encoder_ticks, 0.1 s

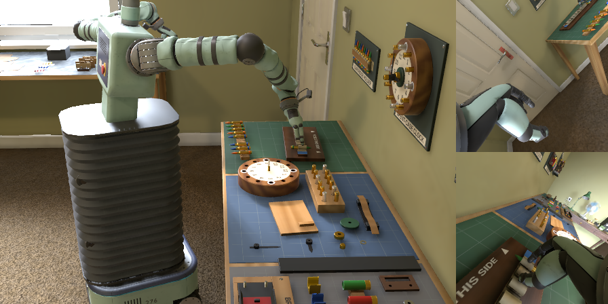R joints 98 59 -117 87 -132 99 -40, 533 -390 51, 24 -11 -96, -41 -91 0, 13, tips 12 21 105, 13 58 106, 6 36 63. L joints -41 70 60 134 116 -80 21, 300 420 203, 0 1 -100, -94 34 0, 26, tips 13 -12 104, 13 -66 105, 5 -36 62. Torso joints 224. Base. Camera -285 -1783 753, 33 84 -42, 93 -37 -1
3159,2722,720,3042,545,3173,1593,13,12,21,105,13,58,106,6,36,63,1584,2841,2729,3572,3370,1137,2285,26,13,-12,104,13,-66,105,5,-36,62,224,0,0,2048

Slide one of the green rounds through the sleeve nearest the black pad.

3155,2721,720,3041,545,3171,1594,14,12,21,105,13,58,106,6,37,63,1585,2843,2729,3571,3369,1138,2286,27,13,-12,104,13,-66,105,5,-36,62,224,0,0,2048
